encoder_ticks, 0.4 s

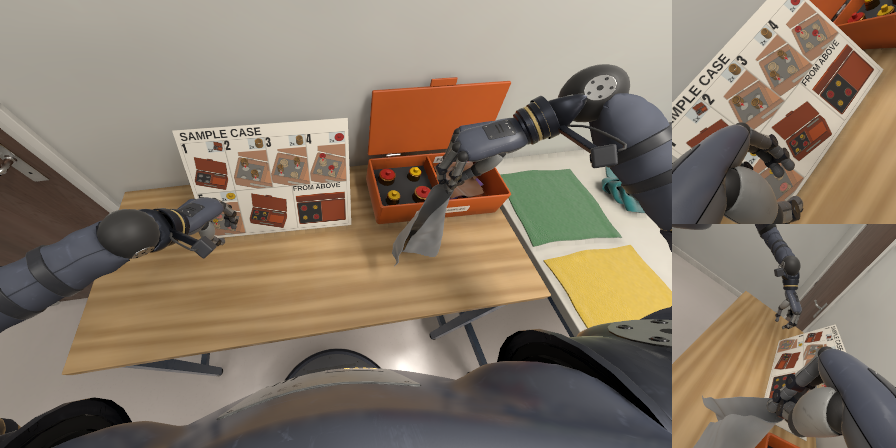R joints 24 67 -13 111 116 -80 -55, 413 -269 1143, 1 23 -97, 9 97 23, 0, tips 16 49 122, 24 45 124, 6 49 125, -10 43 56, -22 42 51. L joints 36 65 -59 128 36 -54 41, 455 201 1003, 8 -3 -100, -90 42 -8, 28, tips 15 -25 124, 23 -68 126, 6 -69 125, -10 -40 66, -22 -39 59. Torso joints 829. Base. Head -8 58. Camera 118 -10 1526, 52 -7 -85, -14 -99 0
2320,2809,1899,3312,3367,1132,1419,0,16,49,122,24,45,124,6,49,125,-10,43,56,-22,42,51,2459,2786,1382,3502,2458,1438,2518,28,15,-25,124,23,-68,126,6,-69,125,-10,-40,66,-22,-39,59,829,0,0,2048,1958,2708

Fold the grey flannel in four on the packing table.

2520,2659,1800,3269,3370,1037,1479,0,21,83,100,17,29,115,3,29,112,-10,43,56,-22,42,51,2459,2787,1382,3503,2458,1439,2518,28,15,-25,124,23,-68,125,6,-68,125,-10,-41,66,-21,-39,59,829,0,0,2048,1958,2708
